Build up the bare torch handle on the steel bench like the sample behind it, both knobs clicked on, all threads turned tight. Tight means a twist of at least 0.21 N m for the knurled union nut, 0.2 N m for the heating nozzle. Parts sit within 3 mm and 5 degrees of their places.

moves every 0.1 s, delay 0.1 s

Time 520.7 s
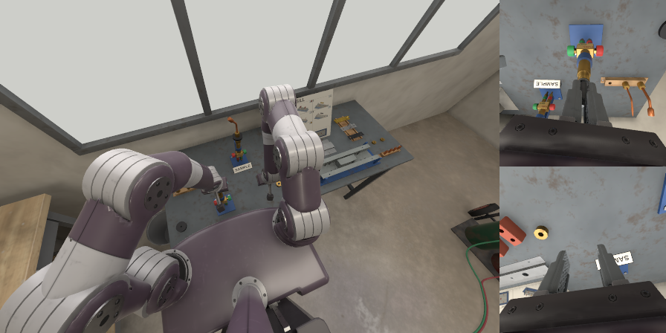C560 R519702346493595529402500478045e519580346 L466675325495597526401500483011e457559278

hold
hold
hold
hold
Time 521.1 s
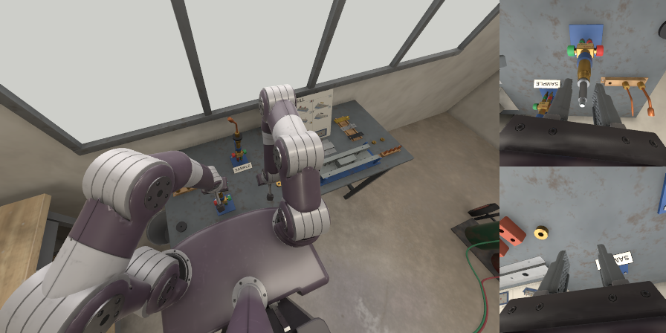C560 R519702346493595529402500478045e519580346 L466675325495597525401500483034e457559278

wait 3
L499500498
hold
hold
R508503502497510501513 L500486499
R517508505494522503500 L498474499500500499500
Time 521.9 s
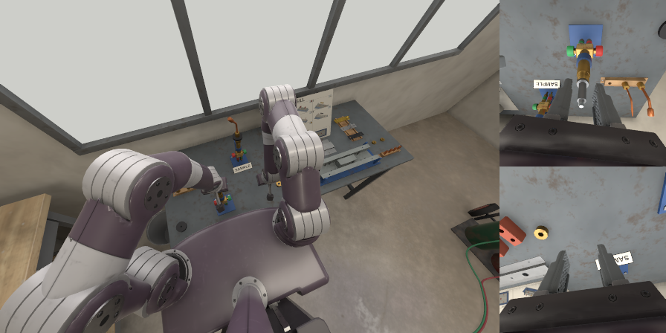C560 R521703347495596528401499484058e520580346 L466673325496597526401500483034e457557277

R524513508491532504500 L491471495499502498500
R529516510489539504500 L481475491498503497500
R531517510488542504500 L468493488498501497500
R530519511489542504500 L458512485499499497500
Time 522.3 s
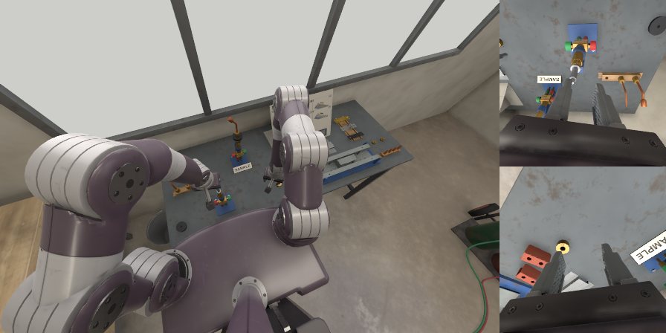C560 R534712352500599511412494548058e533584350 L455665321501597524401505485034e451547277

R527523510490538502500 L456524484501495499500
R523526508491531501500 L458530484501492501500
R514524503495520501500 L458533482502491502500
R506520500498508500500 L460532484502490502500
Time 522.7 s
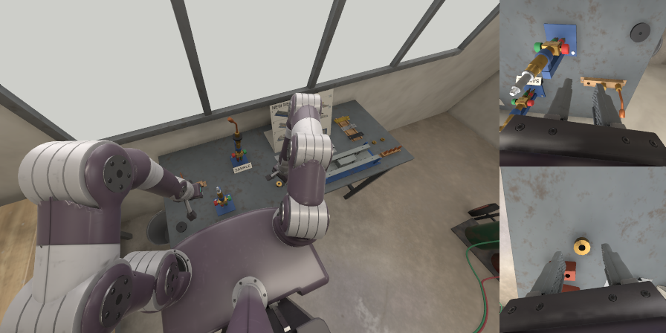C560 R543722354499600500437499578058e543594353 L440677315499597526403505476034e442557276

R501511499500502499500 L467526487501491503500
R499503500 L475520490501493503500e492521493
L478517492501494503500e491514504
L477517492500494502500e487513509
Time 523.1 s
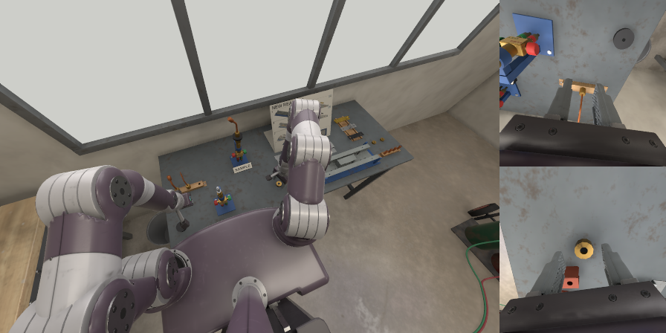C560 R543725355500600500439500579058e543597354 L427688311493596527406503465034e438566275

L472522489501492502500e479516518
L466528486501491503500e472522523
L469526487501491503500e473522518
L478519490501493502500
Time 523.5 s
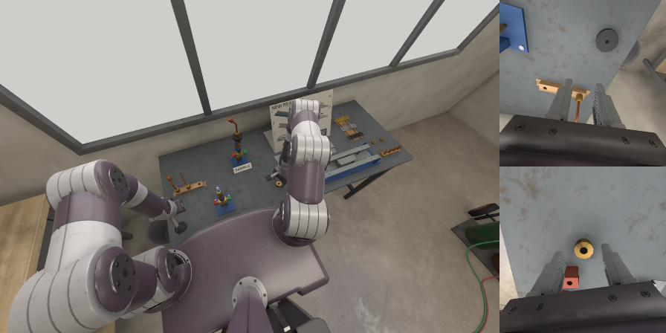C560 R543725355500600500438500579058e543598354 L416698307488596526411501455034e427575283

L489509494
hold
hold
hold
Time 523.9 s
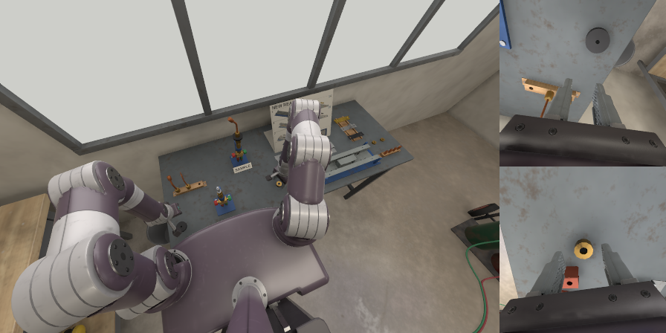C560 R543725355500600500438500579058e543597354 L413701306486595527412500452034e425577283

hold
hold
R499506500
R499513500
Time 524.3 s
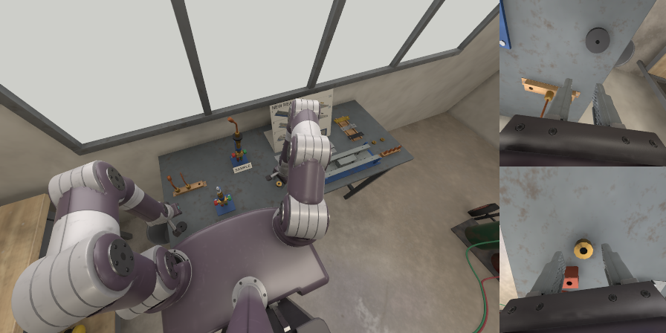C560 R543727355500600500438500579058e543599354 L413701306486595526412500452034e425577283

R500515500
R500513500
R500507499
hold
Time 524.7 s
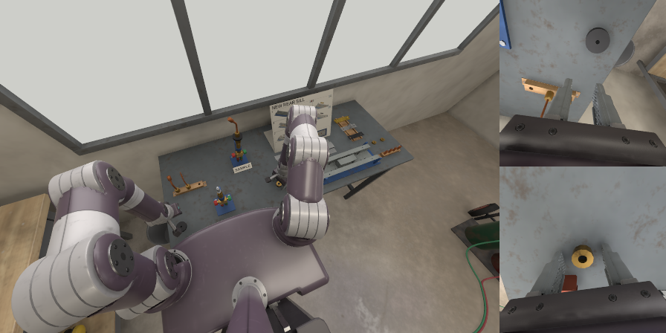C560 R543732355500600500438500579058e543604355 L413701306486595526412500452034e425577283

hold
hold
R500499499500500501460
R500499500500500501460
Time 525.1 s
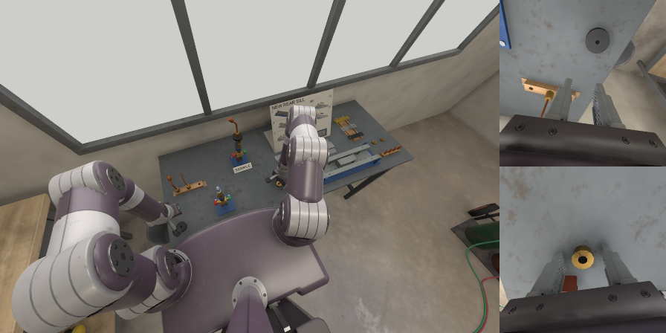C560 R543732355499600500438500579040e543604355 L413701306486595526412500452034e425577283

R500499500500500500460
R500499499500500500469
hold
hold
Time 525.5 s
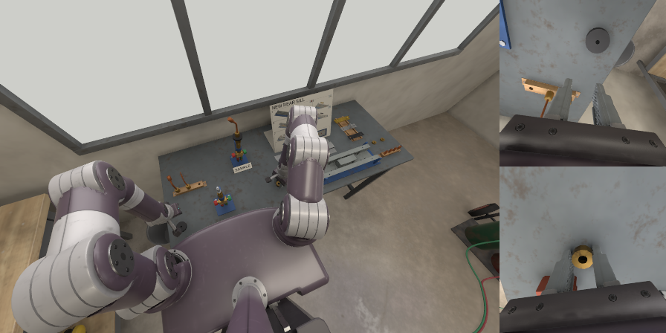C560 R543732355499600500438500579032e543604355 L413701306486595526412500452034e425577283

R496485497500498500500
R491470495500493500500
R479461491500484500500
R468457485500475500500
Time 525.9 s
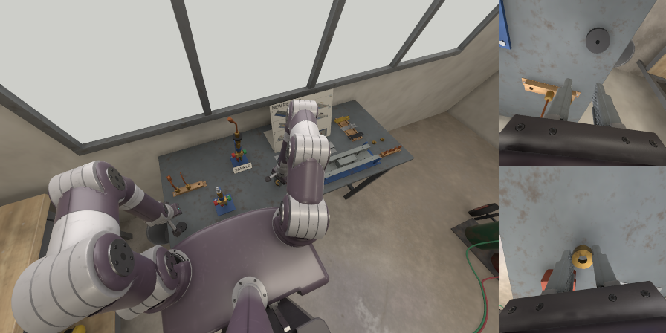C560 R538721353500600500429499571032e538594353 L413701306486595526412500452034e424577283

R461457482500470500500
R460459482499468500500
R460459481499467500500
R461460481499466500500
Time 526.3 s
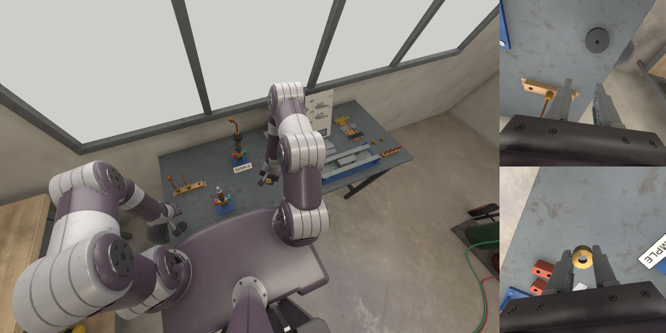C560 R521703346501600500405500530032e521575345 L413701306486595526412500452034e425577283

R461460482499465501500
R460460482499465501500
R460460482500465500500
R461461481500465500500
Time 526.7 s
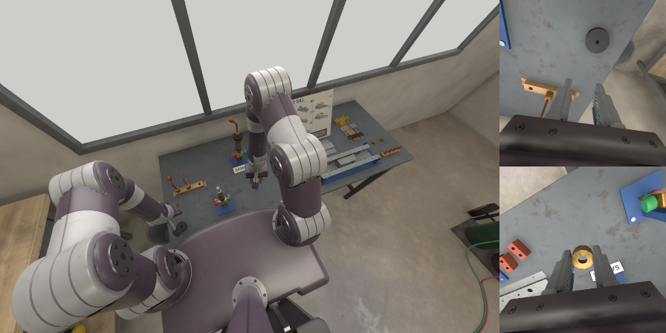C560 R503685339500600500403500478032e508558329 L413701306486595526412500452034e425577283

R461462480500466500500
R459463480499468500500
R456465480499470501500
R454468480499473501500
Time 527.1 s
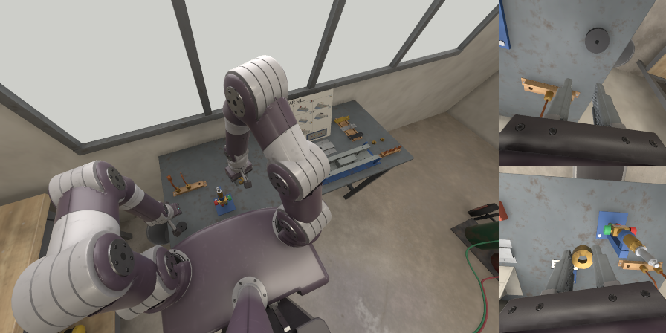C560 R485669331501600501424501435032e502546312 L413701306486595526412500452034e425577284

R455475480499478501500
R459483481499483501500
R472498487499489501500
R486511494499495500500
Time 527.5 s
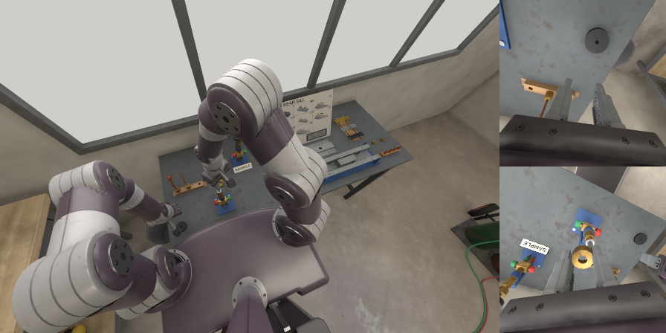C560 R468663324501600500444500417032e498544304 L413701306486595526412500452034e425577284

R495510498
hold
L501499499
hold
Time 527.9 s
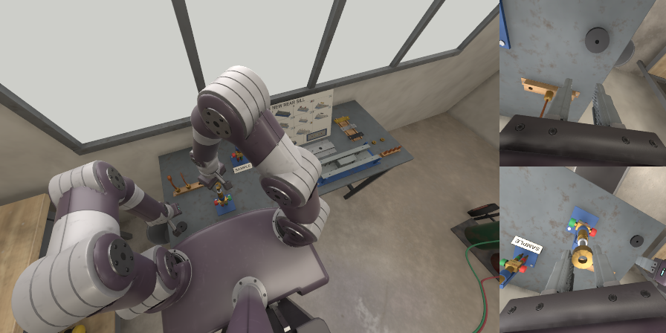C560 R467665323501600500445500417032e495546304 L413701306486595526412500452034e425577283

hold
hold
hold
R502499500
hold
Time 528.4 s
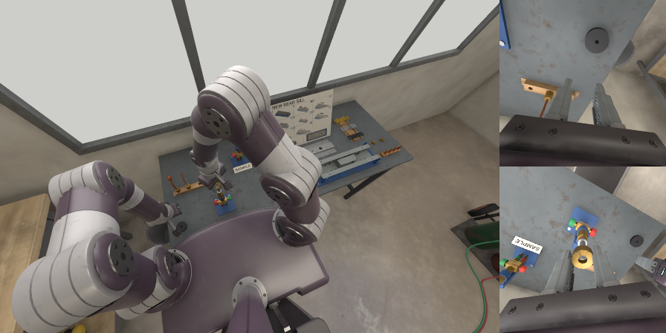C560 R467665323501600500445500417032e495546305 L413701306486595526412500452034e425577284

hold
hold
R500506500501500501500
R499512500
R499512500
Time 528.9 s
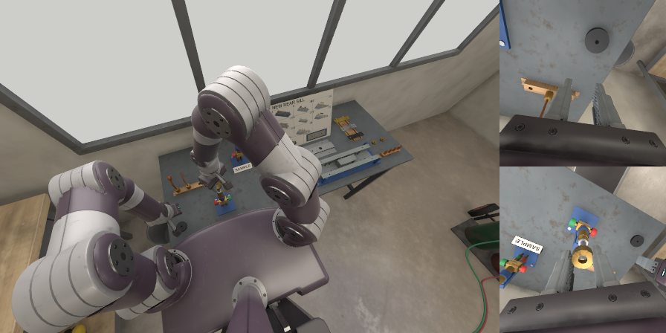C560 R467667324500600500445500417032e493548306 L413701306486595526412500452034e425577284

R500510499
R501506499
hold
hold
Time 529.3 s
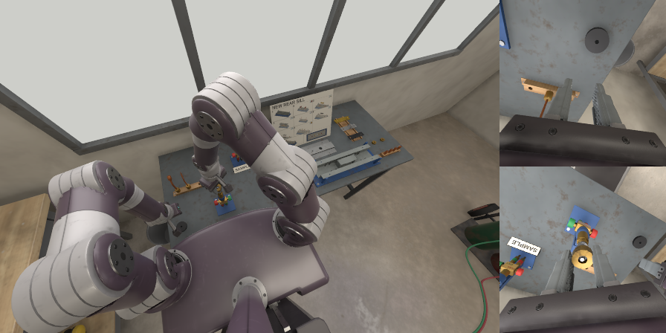C560 R466671324500600500445500417032e492550307 L413701306486595526412500452034e425577284

hold
R502500499
R502501499
hold
R501500499
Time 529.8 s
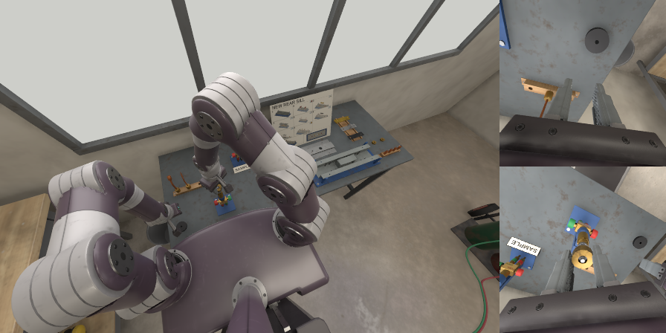C560 R467671324500600500445500417032e491550307 L413701306486595526412500452034e425577284

R501501499
R500501500
R500501500
R501501499
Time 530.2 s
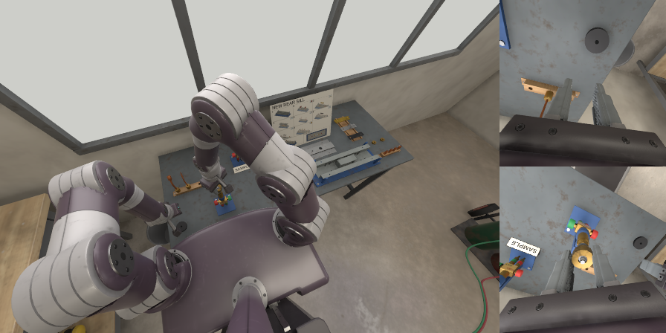C560 R466672324500600500445500417032e491551308 L413701306486595526412500452034e425577284

R502502499
R501502499
R501502499
R501502499
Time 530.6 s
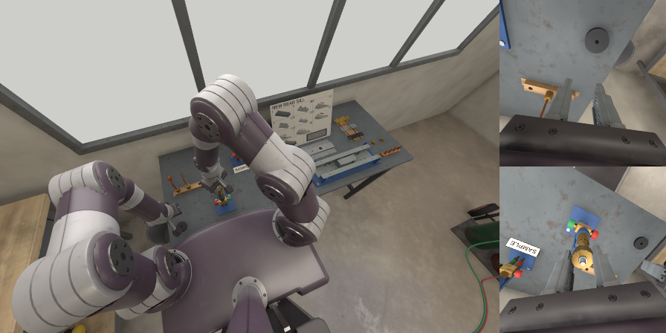C560 R467673324500600501445500417032e490552308 L413701306486595526412500452034e425577284

R501503499
R501503499
R502504499
R502504499
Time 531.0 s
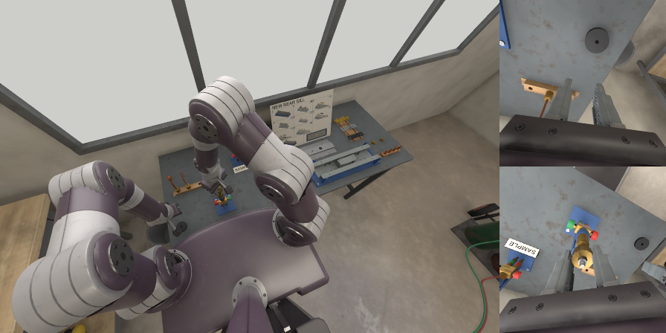C560 R467675324500600500445500417032e489553309 L413701306486595526412500452034e425577284

R501504499
R501504499
R501504499
R501503500
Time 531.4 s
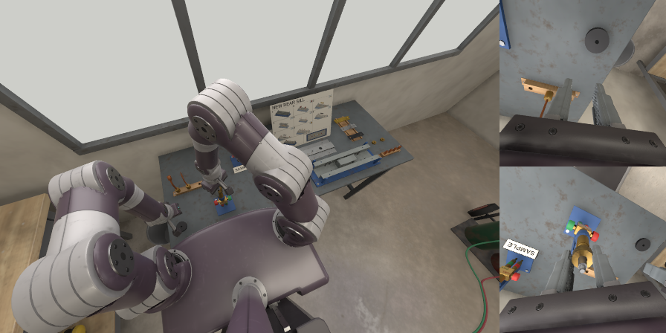C560 R467677323500600500445500417032e488555309 L413701306486595526412500452034e425577284

R501503500
R501504499
R501503499
R501499499
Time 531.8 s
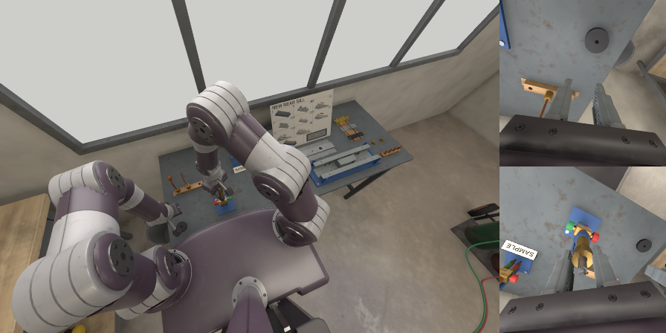C560 R467679324500600500445500417032e487556310 L413701306486595526412500452034e425577284

hold
hold
hold
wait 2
R501499500500523500500
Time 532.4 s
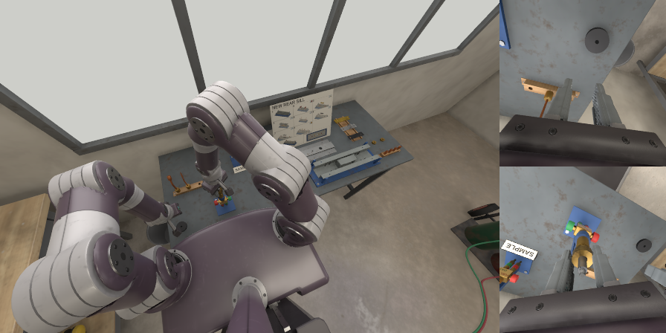C560 R467679323500600500445500417032e487556310 L413701306486595526412500452034e425577283

R501499500500546500500
R501499500500553500500
R501499500500554500500
R502499500500555500500
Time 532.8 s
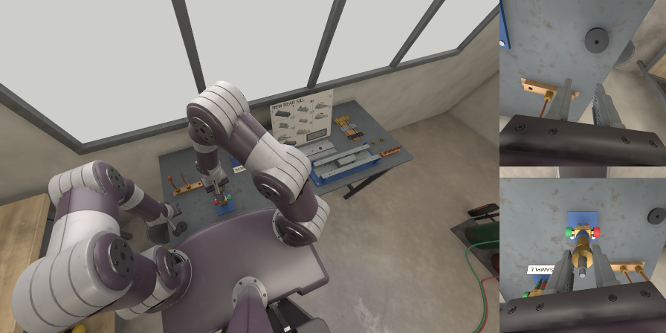C560 R467679324500600500405500468032e487556310 L413701306486595526412500452034e425577284

R502499500500554500500
R502499500500554500500
R502499500500554500500
R502499500500554500500
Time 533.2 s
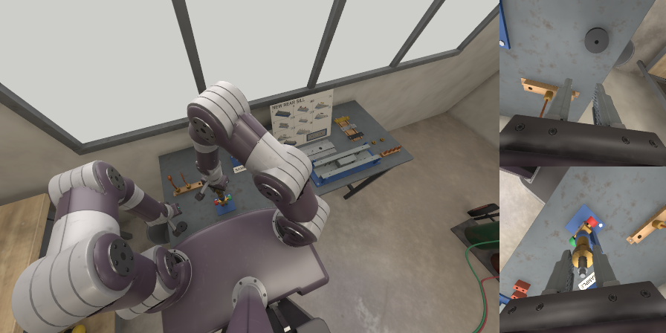C560 R467679324500600500412500548032e488556310 L413701306486595526412500452034e425577284

R502499500500555500500
R502499500500554500500
R502499500500554500500
R502499500500554500500
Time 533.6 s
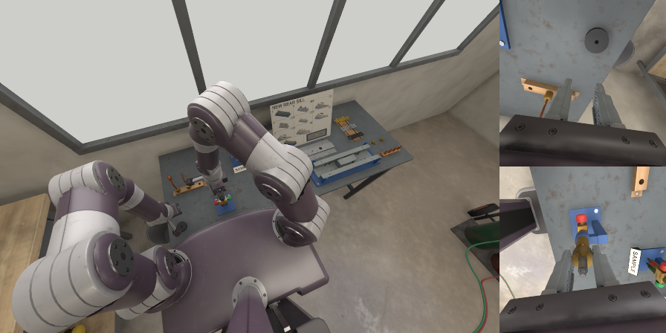C560 R467679324500600500477500597032e488556310 L413701306486595526412500452034e425577284

R502499500500550500500
R502498500500531500500
R502497500500511500500
hold
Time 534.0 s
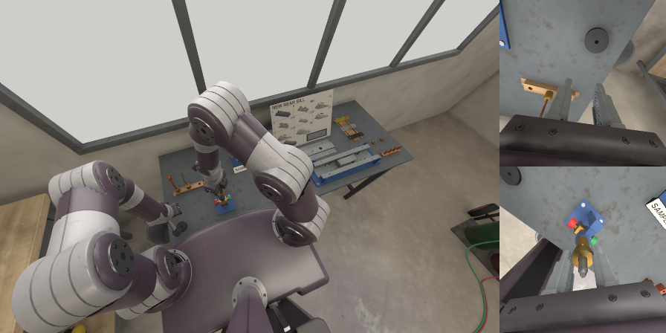C560 R467679324500600500536500593032e488556310 L413701306486595526412500452034e425577284

hold
R502499499500500500500
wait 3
R502499499500500500513
hold
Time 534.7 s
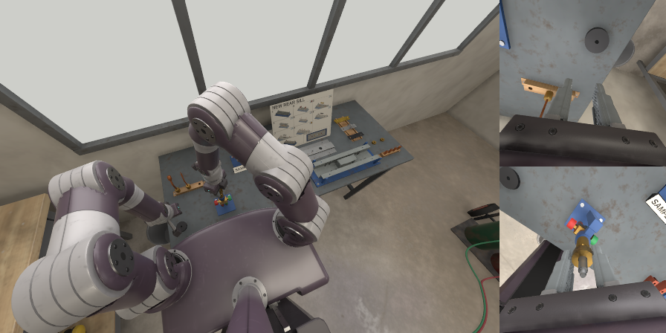C560 R467679324500600500536500593032e488556310 L413701306486595526412500452034e425577284

hold
hold
R501499500500498500500
R501499500500479500500
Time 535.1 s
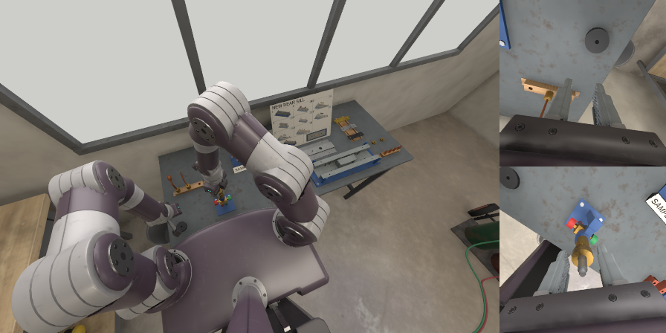C560 R467679324500600500536500593045e488556310 L413701306486595526412500452034e425577284

R501499499500456500500
R501499499500445500500
R501499500500443500500
R501499500500442500500
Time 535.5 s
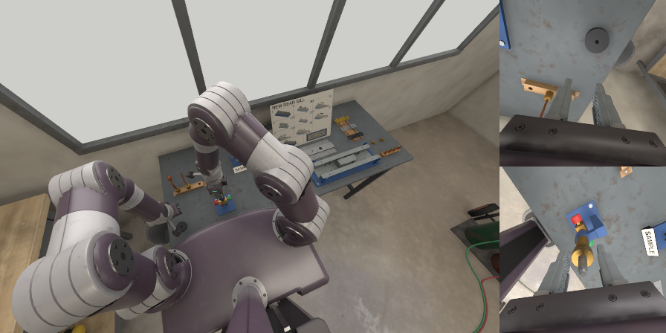C560 R467679324500600500471500596045e488556310 L413701306486595526412500452034e425577284

R501500499500442500500
R501500499500442501500
R501499499500442501500
R501499499500443500500
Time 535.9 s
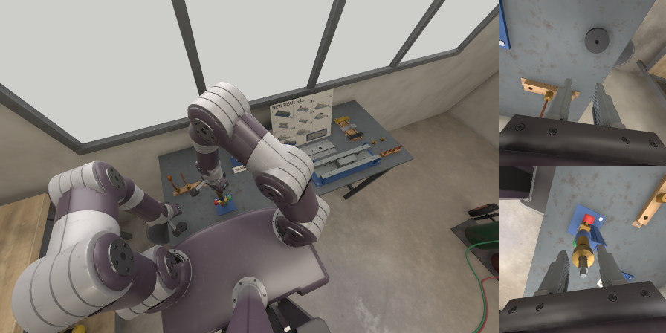C560 R467679324499600500407499537045e488556310 L413701306486595526412500452034e425577284

R501499499500443500500
R501499499500443500500
R501500499500443500500
R501500499500443500500
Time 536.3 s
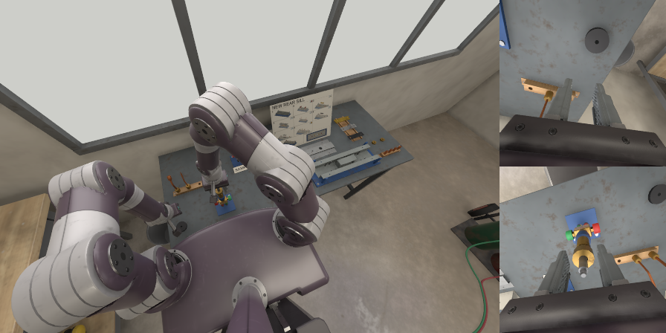C560 R467679324499600500412499453045e488556310 L413701306486595526412500452034e425577284

R501499499500442500500
R501499500500442500500
R501499500500442500500
R501499499500442500500
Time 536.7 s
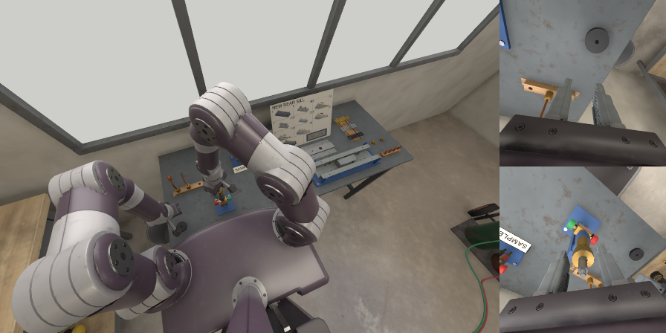C560 R467679324500600500493500400045e488556310 L413701306486595526412500452034e425577284

R501499499500443500500
R502500499500443501500
R502500499500442501500
R501499499501442500500
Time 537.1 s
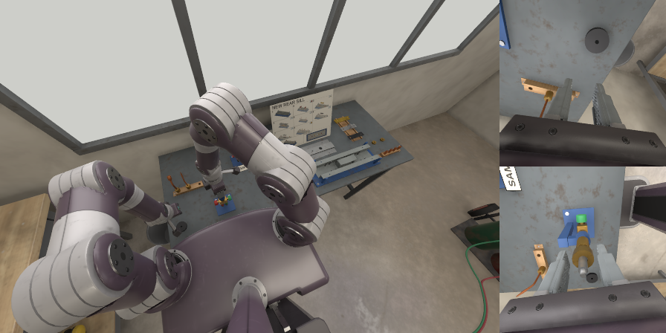C560 R467679324500600499573500431045e488556310 L413701306486595526412500452034e425577284

R501499499501443500500
R501499499500442500500
R501499499500442500500
R501499500500442501500
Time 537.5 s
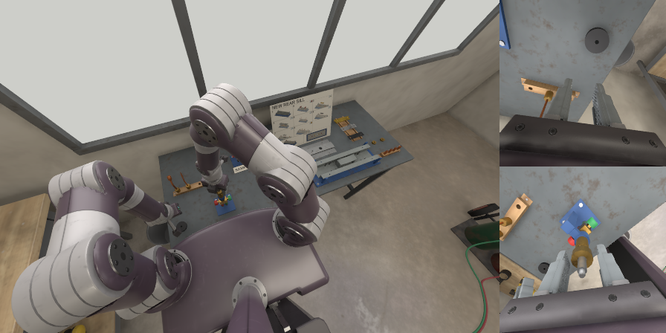C560 R467679324500600500600500501045e488556309 L413701306486595526412500452034e425577284

R501499500500444501500
R501499499500463500500
R501499499500485500500
hold
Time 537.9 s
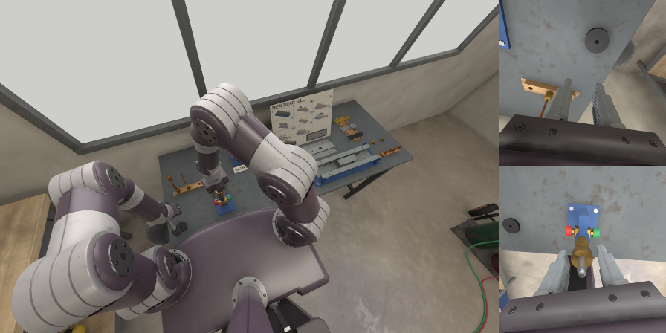C560 R467679324500600500577500563045e489556309 L413701306486595526412500452034e425577284

hold
R501500499500500500460
R501500499500500500460
R501499499500500500460
hold
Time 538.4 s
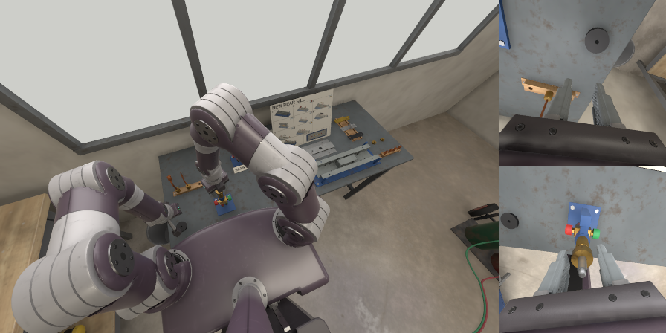C560 R467679324500600500577500563032e488556309 L413701306486595526412500452034e425577284

R502499500500500500468
hold
R502499500500502500500
R502499500500519500500
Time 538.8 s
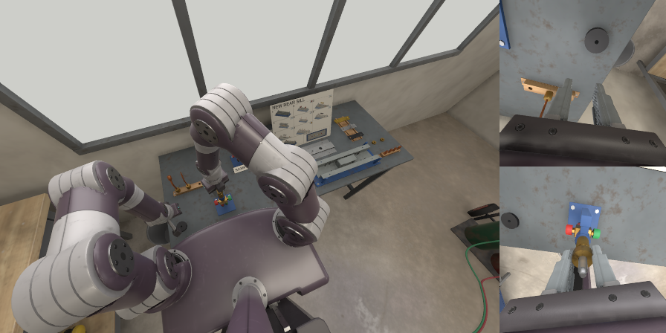C560 R467679324500600500577500563031e489556310 L413701306486595526412500452034e425577284

R502499500500540500500
R502499500500552500500
R502499500500554500500
R502499500500555499500
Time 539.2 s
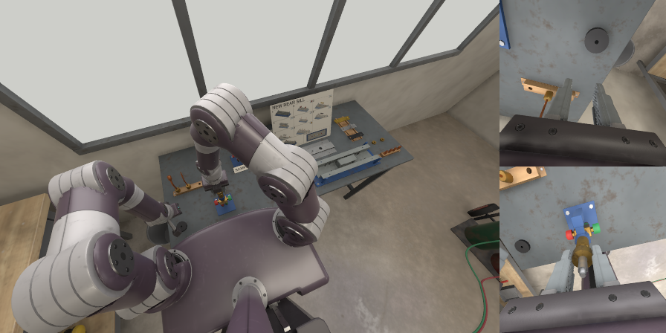C560 R467679324499600500600501508031e489556310 L413701306486595526412500452034e425577284

R502499500500555499500
R502499500500554500500
R502499500500554499500
R502499500500555499500
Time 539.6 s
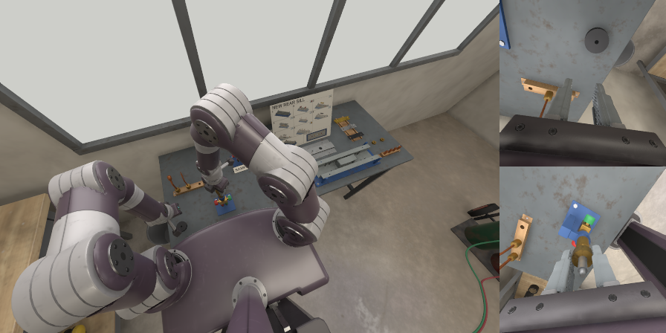C560 R467679324499600500566500425031e489556309 L413701306486595526412500452034e425577284

R502499500500555500500
R502499500500554500500
R502499500500555499500
R502499500500554500500
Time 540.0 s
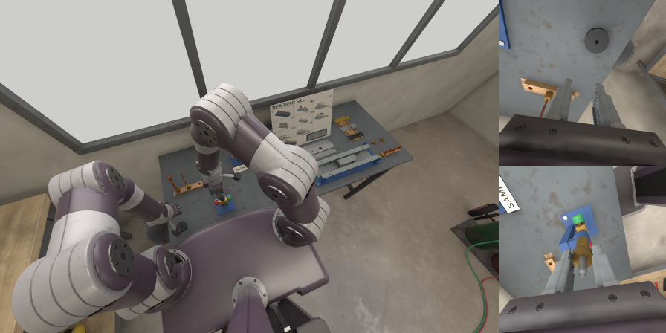C560 R467679324500600500488500401031e489557309 L413701306486595526412500452034e425577284

R502499500500554500500
R502499500500554500500
R502499500500553500500
R502499500500554500500
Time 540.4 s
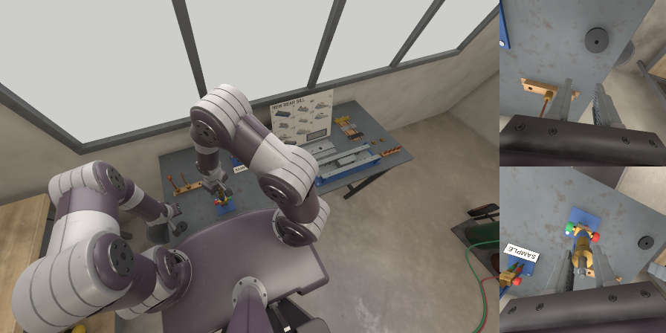C560 R467679324500600500426500433031e489557309 L413701306486595526412500452034e425577284

R502499499500554500500
R502499499500553500500
R502499499500553500500
R502499500500554500500
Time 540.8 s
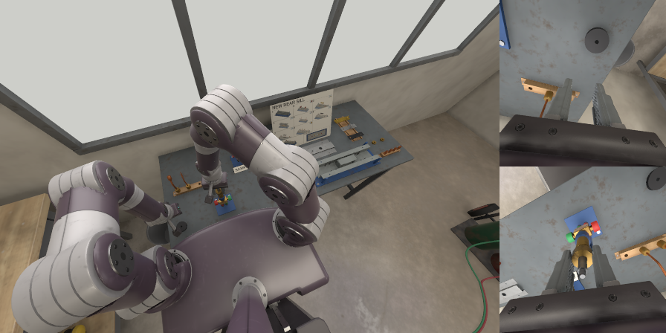C560 R467679324500600500400500509031e489557309 L413701306486595526412500452034e425577284

R502499500500554500500
R502499500500554500500
R502499500500554500500
R502499500500554500500
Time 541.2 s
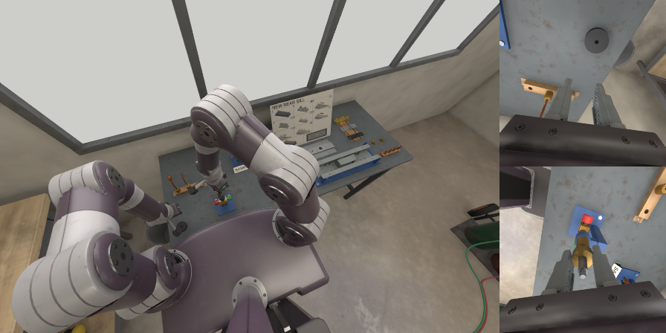C560 R467679324500600500449500586031e489557309 L413701306486595526412500452034e425577284

R502499500500553500500
R502499500500554500500
R502499500500553500500
R502499500500536500500
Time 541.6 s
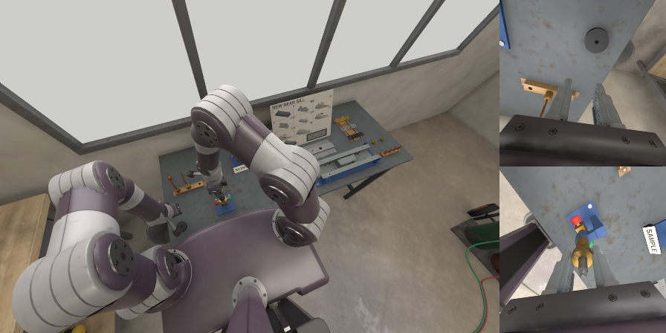C560 R467679324500600500517500598031e489557309 L413701306486595526412500452034e425577284

R502499500500513500500
hold
hold
R502499500500500500513
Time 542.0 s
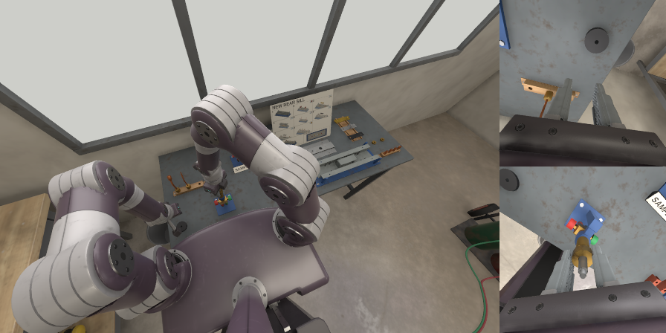C560 R467679324500600500538500592031e489557309 L413701306486595526412500452034e425577284

hold
hold
hold
R500499499500490500500
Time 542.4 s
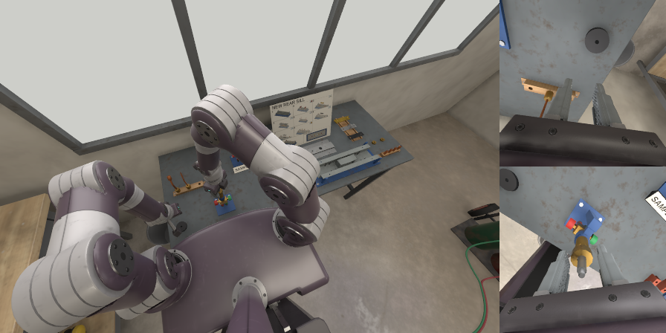C560 R467679324500600500538500592044e489557309 L413701306486595526412500452034e425577284

R500499498500468500500
R501500499500450500500
R501500499500443500500
R501499499500441500500
